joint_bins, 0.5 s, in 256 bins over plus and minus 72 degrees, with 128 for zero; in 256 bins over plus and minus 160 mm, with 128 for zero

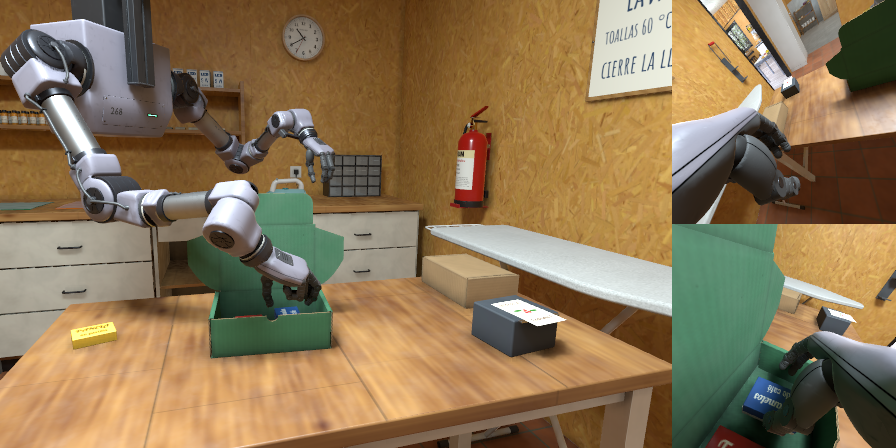R joints 29 2 69 39 -73 -30, 601 -160 79, -14 32 -94, 84 53 5, 61, tips 15 9 125, 24 84 125, 5 85 125, -11 40 66, -27 38 60. L joints 5 51 128 55 -78 7, 469 351 293, 5 -2 -100, -91 42 -5, 35, tips 15 -22 124, 23 -72 125, 5 -72 125, -11 -40 66, -27 -38 59. Torso joints 539. Base. Camera 948 -897 380, -31 93 -17, 95 32 2

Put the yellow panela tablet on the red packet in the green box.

125 133 144 131 117 136 164 128 128 128 128 128 128 128 128 128 128 128 128 128 128 128 128 128 128 128 128 128 93 128 128 128 128 128 128 128 128 128 128 128 128 128 128 128 128 128 128 128
